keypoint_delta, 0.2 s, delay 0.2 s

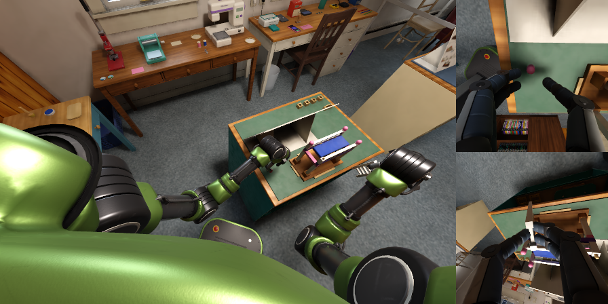R 574 562 248, 24 93 28, -93 30 -22, 2, tips 0 -10 145, 12 8 146, -12 10 146. L 236 758 344, 1 100 -1, 94 0 34, 34, tips 0 26 145, 12 -25 147, -12 -25 147. Base. Camera 835, 0 87 49, 100 0 0

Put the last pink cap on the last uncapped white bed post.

R500500500495501499504498501t500508497i500492497m500494498 L499510499496501499505500503t500500500i500502500m500500500 B500500500
